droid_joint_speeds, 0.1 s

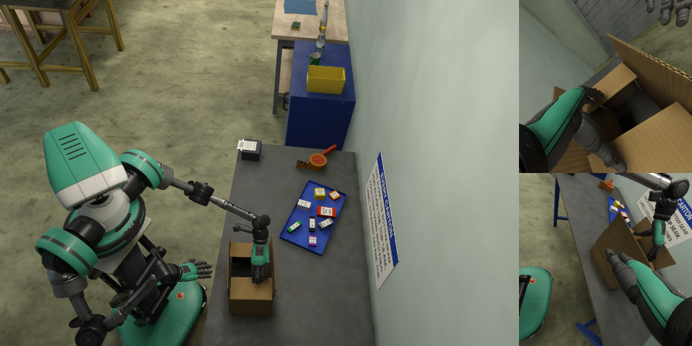R joints 28 28 -41 127 48 -92 1, 331 -20 1049, -8 -10 -99, 47 87 -13, 30, tips 55 104 75, 26 144 97, 5 153 102, -17 142 101, -40 123 85. L joints 41 24 -23 72 64 -81 -54, 555 172 999, 1 -1 -100, -37 93 -1, 96, tips 16 30 114, 21 -111 122, 4 -116 122, -13 -109 121, -28 -107 100. Torso joints 402. Base. Camera 819 -486 2457, -24 60 -76, 91 41 3

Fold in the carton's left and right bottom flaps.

[0.00, 0.00, 0.00, 0.01, 0.00, 0.00, 0.00, 0.69, 0.000, 0.000, 0.000, 0.000, 0.000, 0.000, 0.000, 0.000, 0.000, 0.000, 0.000, 0.000, 0.000, 0.000, 0.000, 0.04, 0.00, 0.00, 0.01, 0.01, -0.04, 0.02, 0.00, 0.000, -0.020, 0.016, 0.000, 0.000, 0.000, -0.002, 0.016, 0.008, 0.000, 0.014, 0.006, 0.000, 0.000, 0.000, 0.000, 0.000, 0.000, 0.00]
